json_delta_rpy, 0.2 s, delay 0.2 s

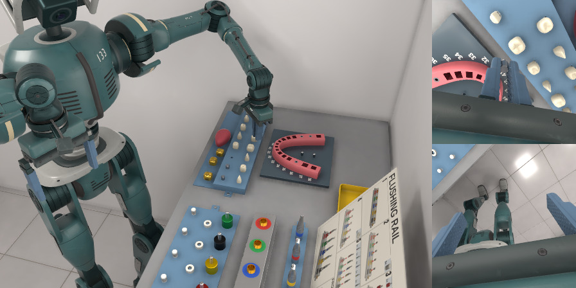R 358 -212 370, 0 0 -100, 0 -100 0, 110. L 347 435 98, 0 0 -100, -90 44 0, 11. Base. Camera 997 -460 923, -54 58 -62, 74 67 -3

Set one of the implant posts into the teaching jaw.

{"left": {"position": {"x": 18.1, "y": 29.9, "z": -0.3}, "rotation": {"roll": -0.2, "pitch": 0.0, "yaw": 22.4}, "grip": 0.00}}
